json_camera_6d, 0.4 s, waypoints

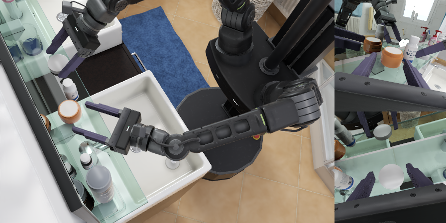R -317 -143 901, -69 58 43, -50 -82 30, 78. L -223 17 836, -95 -29 14, 32 -85 43, 67. Camera 2039, 12 -40 -91
{"right": {"position": [-0.317, -0.143, 0.901], "rotation": [-0.522, 0.009, -0.853, -0.497, -0.816, 0.296], "gripper": 0.078}, "left": {"position": [-0.223, 0.017, 0.836], "rotation": [0.008, -0.448, -0.894, 0.320, -0.846, 0.426], "gripper": 0.067}}

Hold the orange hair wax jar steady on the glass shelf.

{"right": {"position": [-0.316, -0.143, 0.901], "rotation": [-0.523, 0.014, -0.852, -0.496, -0.818, 0.292], "gripper": 0.078}, "left": {"position": [-0.227, 0.013, 0.838], "rotation": [-0.004, -0.453, -0.892, 0.404, -0.817, 0.413], "gripper": 0.067}}
